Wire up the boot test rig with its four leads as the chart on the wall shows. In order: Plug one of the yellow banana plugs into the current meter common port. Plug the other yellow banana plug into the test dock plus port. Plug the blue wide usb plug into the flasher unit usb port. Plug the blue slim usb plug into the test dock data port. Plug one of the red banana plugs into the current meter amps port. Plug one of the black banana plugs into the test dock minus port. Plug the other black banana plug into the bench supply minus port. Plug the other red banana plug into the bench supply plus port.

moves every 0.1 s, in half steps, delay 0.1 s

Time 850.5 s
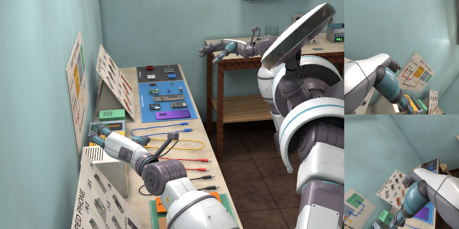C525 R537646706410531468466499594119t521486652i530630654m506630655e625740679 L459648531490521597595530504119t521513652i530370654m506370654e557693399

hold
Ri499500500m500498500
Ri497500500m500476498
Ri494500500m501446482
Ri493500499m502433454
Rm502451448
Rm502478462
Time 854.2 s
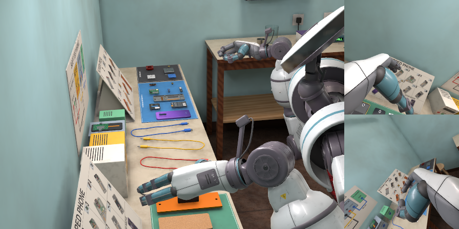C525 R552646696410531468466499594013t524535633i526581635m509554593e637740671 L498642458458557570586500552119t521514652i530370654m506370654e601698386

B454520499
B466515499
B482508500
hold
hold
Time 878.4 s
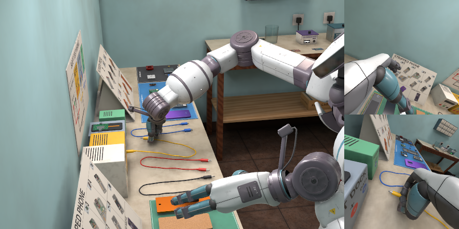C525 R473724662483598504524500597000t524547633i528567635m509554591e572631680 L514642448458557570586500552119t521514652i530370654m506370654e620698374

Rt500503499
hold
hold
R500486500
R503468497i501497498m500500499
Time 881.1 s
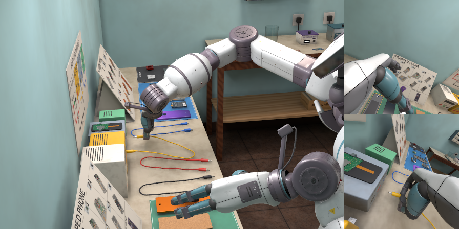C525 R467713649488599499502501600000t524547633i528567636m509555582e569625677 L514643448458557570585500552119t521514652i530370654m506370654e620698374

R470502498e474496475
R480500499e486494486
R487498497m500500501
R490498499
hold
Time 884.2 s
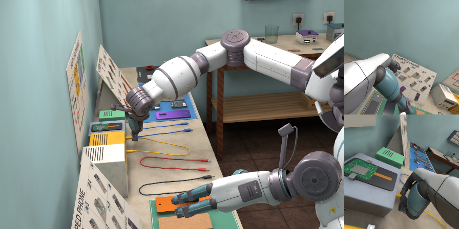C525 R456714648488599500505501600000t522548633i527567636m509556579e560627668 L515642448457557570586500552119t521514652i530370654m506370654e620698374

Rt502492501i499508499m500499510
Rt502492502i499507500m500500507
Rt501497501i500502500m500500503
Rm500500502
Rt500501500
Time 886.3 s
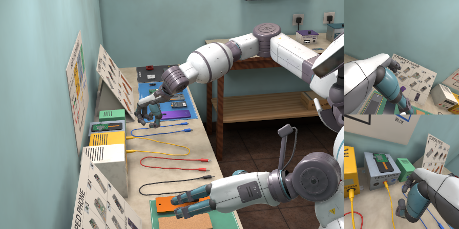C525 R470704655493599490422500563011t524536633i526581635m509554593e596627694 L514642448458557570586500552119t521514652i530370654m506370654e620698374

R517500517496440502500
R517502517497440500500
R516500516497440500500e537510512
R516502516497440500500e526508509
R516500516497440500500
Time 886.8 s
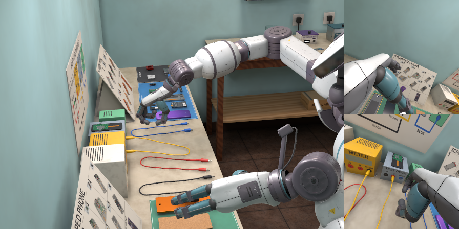C525 R475704659499599487401501516011t524536633i526581635m509554593e609632700 L514643448458557570586500552119t521514652i530370654m506370654e620698374

R514500517497440500500
R514502517497440500500
R514502514497440500500
R515502513497440500500e484518497
R515502513497438500500e472512492
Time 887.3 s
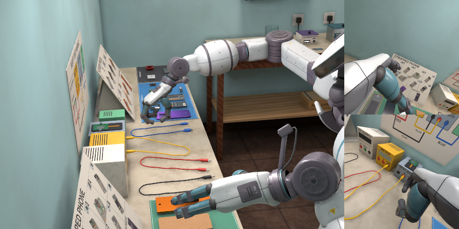C525 R479704662505599487407500464011t524536633i526581635m509554593e611636701 L514642448458557570586500552119t521514652i530370654m506370654e620698374

R515500513498438499500
R517500514497440497500
R517504514498440496500
R517502514500440497500
R517502514500438497500e450504479
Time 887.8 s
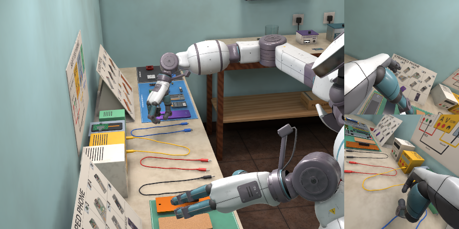C525 R484704666511599490437500422011t524536633i526581635m509554593e604640699 L514643448458557570586500552119t521514652i530370654m506370654e620698374

R521502515500440497500e443500478
R521502515500440497500e441502477
R523504516501440496500e445500475
R527508518501440496500
R533508523501442496500
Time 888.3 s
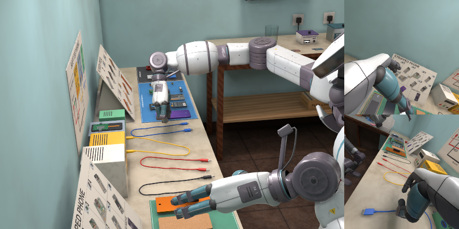C525 R490705671515599497484500401011t524536633i526581635m509554593e592641694 L514643448458557570586500552119t521514652i530370654m506370654e620698374

R538514527501450496500
R536522522501468496500
R531528519
R521522512
R510512506
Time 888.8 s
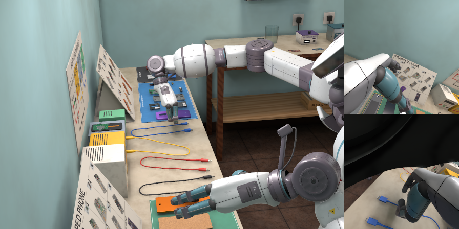C525 R498710676517599502513500401011t524536633i526581635m509554593e589643692 L514643448458557570586500552119t521514652i530370654m506370654e620698374

hold
hold
hold
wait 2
R513512503t500504500i500497500
R525524505500502500500t500502500i500499500e527500512
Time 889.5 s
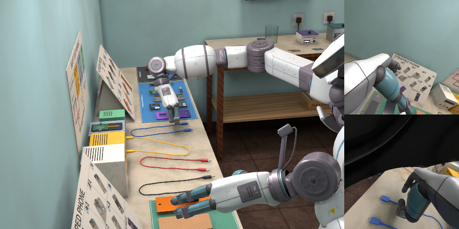C525 R499710677517598502513500401011t524536633i526581635m509554593e590644693 L514642448458557570586500552119t521514652i530370654m506370654e620698374

R532538509500504500500t500504499i500497499m500500498
R528544508500504500500t500502500i500498500m499500500
R522548505500504500500t500500499i500499500
R512544502t500501499i500497499m500500498
R504534501t499500500i500499500m500501500
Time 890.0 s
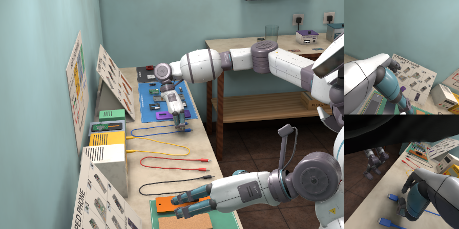C525 R505719678517598502510500401006t524540633i526578635m508554593e596646696 L514642448458557570586500552119t521514652i530370654m506370654e620698374

R501524498t500501500i500498500
R500514500t500502500i500497499m500500498
Rt500504500i501495498m500500496
hold
Rt499496504i499503502m500500503
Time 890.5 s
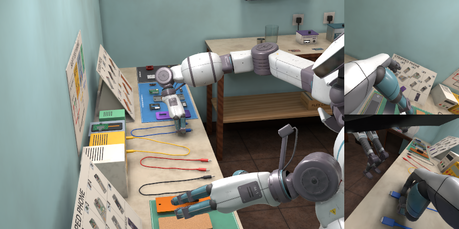C525 R506724678517599502510500400001t525543630i527574634m508554590e596648696 L514642448457557570586500552119t521514652i530370654m506370654e620698374

Ri499504502
Rt499497502i499502502
Rt500502501i500497501
Rt500505501
Ri500496501
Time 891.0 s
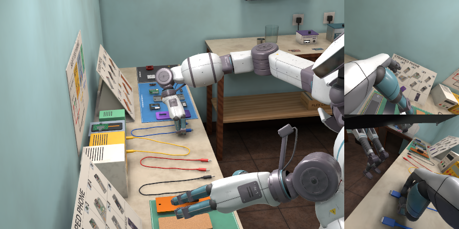C525 R506724678517599502510500400002t524542633i527575635m508554592e596648696 L514642448457557570586500552119t521514652i530370654m506370654e620698374

Ri501495500
Rt500503500
Rt500503500i501495500
Ri500496500
Rt500502499i500497499m500500499
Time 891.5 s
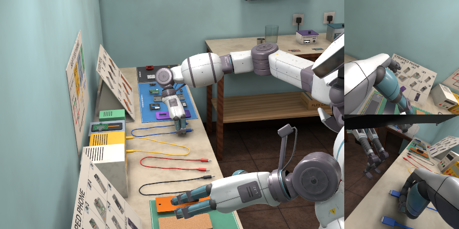C525 R506724678517599502510500400000t524548633i528569635m508554593e596648696 L514642448458557570586500552119t521514652i530370654m506370654e620698374

Ri500496498m500500498
Rt501503498
Rm500500498
hold
Rt501504498i501496498m500500498
R499492502t501505498i501495498m500500498
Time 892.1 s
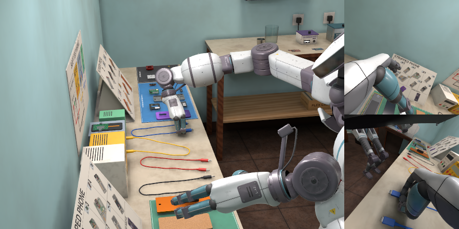C525 R506724678517599502510500400000t524548633i527567635m508554590e596648696 L514642448458557570586500552119t521514652i530370654m506370654e620698374

R499472502m500500498e502486501
R497458500500512500500i501494497m500500498e513480506
R497458500500534500500t501506497m500500496e535482514
R496470502500554500500t501505498e556490521
R495478506499562502500m500500496e562494523
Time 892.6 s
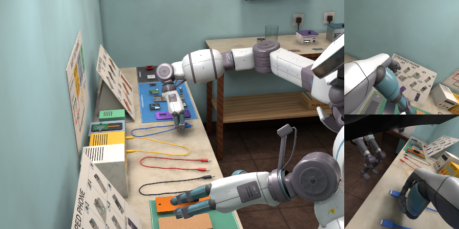C525 R505718678517598501500500400000t524548633i528567635m509555587e599645697 L514643448458557570586500552119t521514652i530370654m506370654e620698374

R493482505499562502500t501506497m500500496e566492521
R495482503500562503500t500504498i500497498
R496486502500562503500t500503499m500500499
R495486503500564503500m500500502
R493486505500564503500m500500503
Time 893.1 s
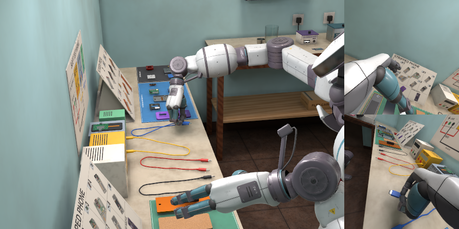C525 R504714678515599493450501414000t524548633i528567635m509555581e615644702 L514643448458557570586500552119t521514652i530370654m506370654e620698374

R492486504500562503500t501504498i501496498
R492488504500562503500
R490490502500562503500
R492492504500562503500t501506497i501495497m500500499
R490492502500562503500
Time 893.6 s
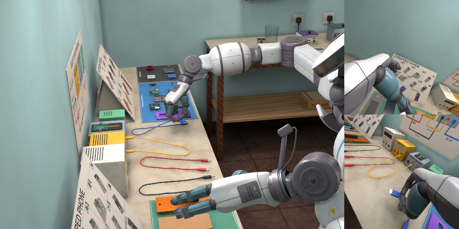C525 R501711679509599487412501452000t524548633i528567635m509555584e629644705 L514643448458557570586500552119t521514652i530370654m506370654e620698374

R490494502502564501500e533494504
R489494501502562501500t501507497i501493497m500501498e522494502
R489494501502562501500e514494502
R490496502502562501500t501508496i501492496m500501497e504494501
R490496502502562501500t501509495e496494499
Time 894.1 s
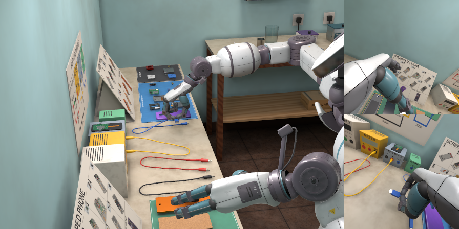C525 R498709680501599485400501504000t524548633i528566635m509555582e636643706 L514643448458557570586500552119t521514652i530370654m506370654e620698374

R487496503503562500500
R486496501501562498500
R486496501501562498500
R487498503501562498500i502492495m500500499
R486500501503562497500
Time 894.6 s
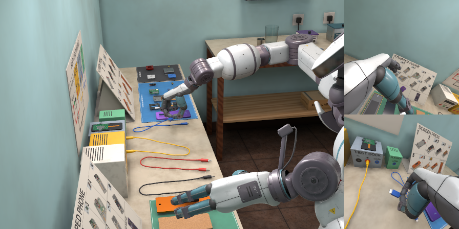C525 R495708680493599487416502554000t524548633i528566635m509556580e632641705 L514642448457557570586500552119t521514652i530370654m506370654e620698374

R485498503503562497500e435484490
R483498501503562497500e428480486
R483498501503562497500e425478484
R483498501503562497500
R476498503503562497500
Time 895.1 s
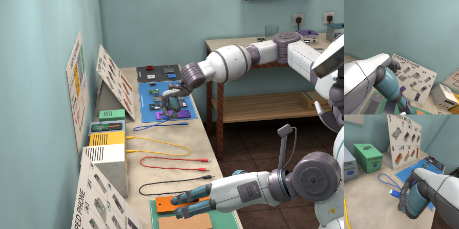C525 R491708681488599492455502589000t524548633i528566635m509556579e618638703 L514643448458557570586500552119t521514652i530370654m506370654e620698374

R469500506501558496500
R450504507501546496500
R422510513503526497500e403490460
R410516511501508498500
R427522506
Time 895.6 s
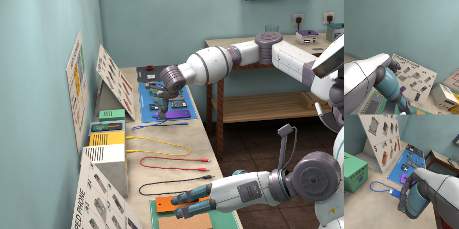C525 R481708683487599497496502600000t524548633i528566635m509556579e596636695 L514642448457557570585500552119t521514652i530370654m506370654e620698374

R455524501
R479516500
R492506501t501508496i501493496m500500499
Rt501505498i500495498
Rt501504498i500496498
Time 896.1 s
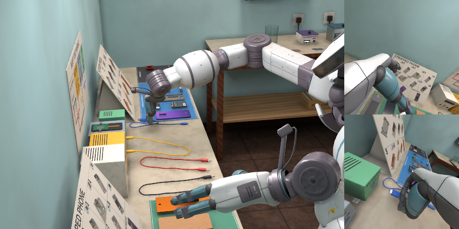C525 R470712684488599498496502600000t524548633i528566635m509556579e586637691 L514642448458557570586500552119t521514652i530370654m506370654e620698374

R500502500
R500502500
hold
hold
hold
R483502499499502492500
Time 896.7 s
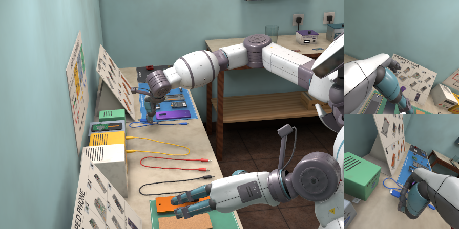C525 R469712684488599498496502600000t524548633i528566635m509556578e586637691 L514642448458557570586500552119t521514652i530370654m506370654e620698374

R466504497497504482500m500500501
R451504496495504475500e420492449
R449504496495504475500t500504498i500497498m500500502e415496442
R456500497496504483500e432500451
R467500496e457502467
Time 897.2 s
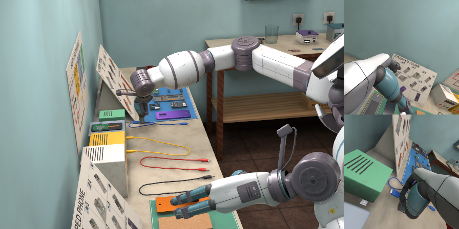C525 R461713683504600494499506600000t524548633i528566635m509556580e573637682 L514643448458557570585500552119t521514652i530370654m506370654e620698374

R480500499501500498500
R487500500i501497499m500499501
R490500499
Rm500499502
R494500500
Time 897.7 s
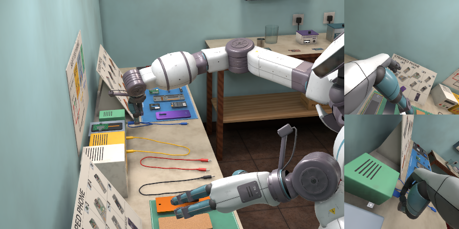C525 R456713682506600494500506600000t524548633i528566636m509555581e566637676 L514643448458557570586500552119t521514652i530370654m506370654e620698374

R493500499
R491500498
R491500498
R491500498t501505498i500496498m500501499
Ri501495497m500501498
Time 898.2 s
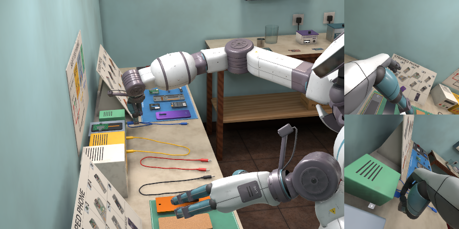C525 R456713683506600494500506600000t523548633i528567636m509555582e565637675 L514642448458557570586500552119t521514652i530370654m506370654e620698374

Rt502506497m500501497
Rt502506497i501494497
Ri501493496
Rm500500499
R491500495
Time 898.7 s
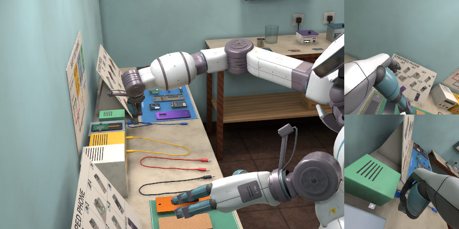C525 R455713683506600494500506600000t523548633i528567636m509556579e565637675 L514642448457557570586500552119t521514652i530370654m506370654e620698374

R488500495
R487500494
R484500494
R484500494
R482500493
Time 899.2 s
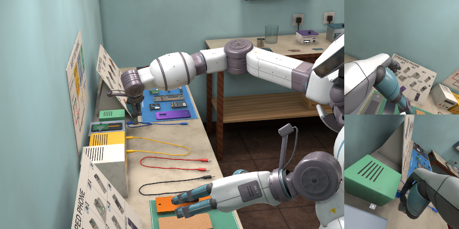C525 R455713683506600494500506600000t522549633i528567636m509556579e564638675 L515642448457557570586500552119t521514652i530370654m506370654e620698374

R482500490
R482500490
hold
hold
hold
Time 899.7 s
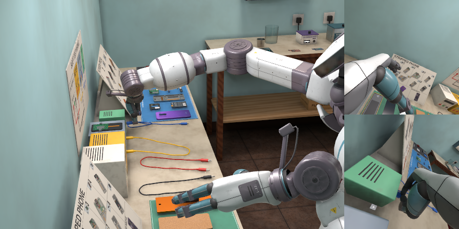C525 R454713683506600494501505600000t522549633i527568636m509556579e564638674 L515642448457557570586500552119t521514652i530370654m506370654e620698374

R483502489t504512493i503487492m500500502
R483504486500498500500t506520488i505479486
Rt506524484i505475482m500500501
hold
Rt507524484m500500499
Ri506474482
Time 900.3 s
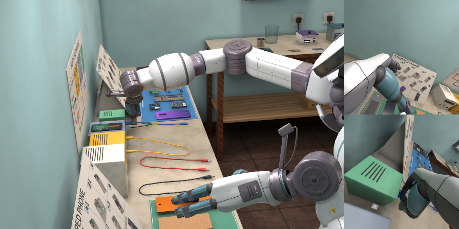C525 R454714682505600495501505600000t522551633i527568636m509556580e563638674 L515642448457557570586500552119t521514652i530370654m506370654e620698374

Rm500500499
R492500491t506521485i505477484m500500501
R496500492t504510493i503488492m500499505
R499500492t503495499i500503498m500501509
Rt502490501i499508500m500499511
Rt500489501i496509500m500499509
Rt500492501i498507500
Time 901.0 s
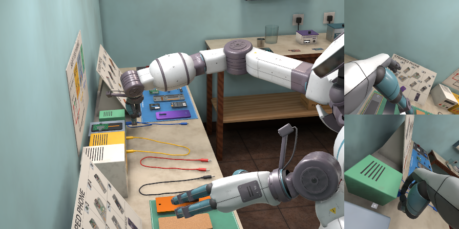C525 R454714681505600494501506600000t525548632i528572635m509555588e564638674 L514642448457557570585500552119t521514652i530370654m506370654e620698374

Rt500498500i498504500
hold
hold
Ri500499500
Ri500498500
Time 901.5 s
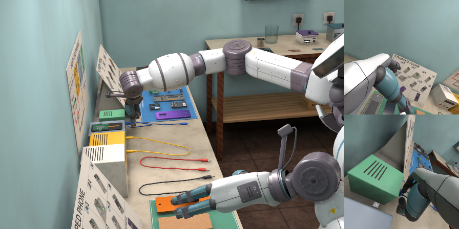C525 R453714681506600495500505600005t524541634i526578635m509554593e563638674 L514643448458557570586500552119t521514652i530370654m506370654e620698374

hold
Ri500498500
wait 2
R510478503t500499500i500501500
R520458507500496500500e527476520
R529454509500476503500e552472541
R533470507500454503500e568476552
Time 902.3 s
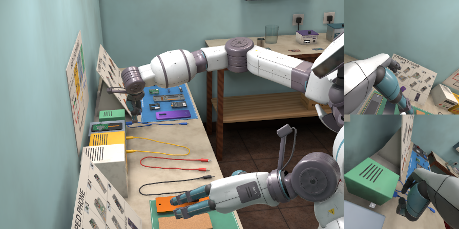C525 R456708682505600495498505600005t524540633i526577635m509554593e566636676 L514643448458557570586500552119t521514652i530370654m506370654e620698374

R534484510500442503500
R529490509499438504500i500499500
R526494509498438506500
R526494509498438506500e582508548
R525496508496438505500e582508543
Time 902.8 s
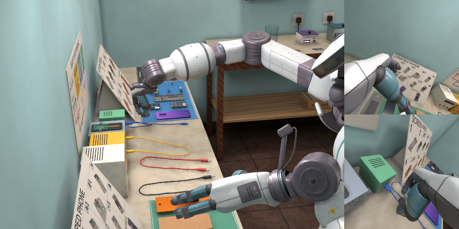C525 R463705684504600498450504586005t524540633i526577635m509554593e584633689 L514643448458557570586500552119t521514652i530370654m506370654e620698374

R523496506496438505500e578508537
R523498506496438505500e572510532
R523500506496438505500
R522502508495438503500
R521502510495438503500
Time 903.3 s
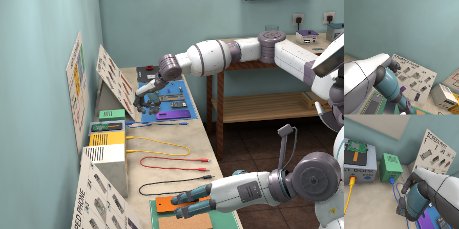C525 R469704685503600497413504548005t524540634i526576635m509554593e602635698 L514642448458557570586500552119t521514652i530370654m506370654e620698374

R519500508495438503500
R519500508495440503500
R519502508493440502500
R519502508493438502500e507510504
R519504508494438500500
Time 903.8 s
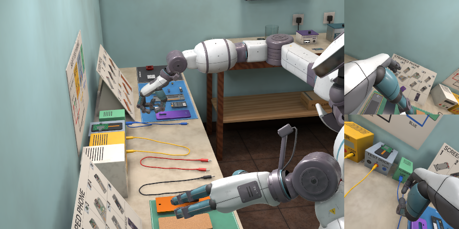C525 R474704687503600495400503497005t524540634i526576635m509554593e611640701 L514642448458557570586500552119t521514652i530370654m506370654e620698374

R518500510494438500500
R519500508493438499500
R519502508494438498500
R519504505494438498500
R519504505495438496500e452508483
